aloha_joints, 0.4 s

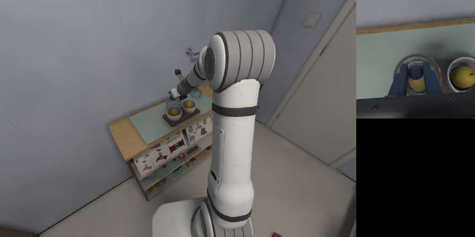R joints 1 20 110 -125 -22 -75, 672 55 991, 58 30 -76, 45 -89 -1, 23. Torso joints 437. Camera 5 137 1472, 71 -11 -70, -16 -99 0
[0.024, 0.354, 1.912, -2.178, -0.391, -1.307, 0.21, 0.437]

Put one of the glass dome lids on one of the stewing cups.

[0.030, 0.365, 1.908, -2.164, -0.402, -1.318, 0.16, 0.437]
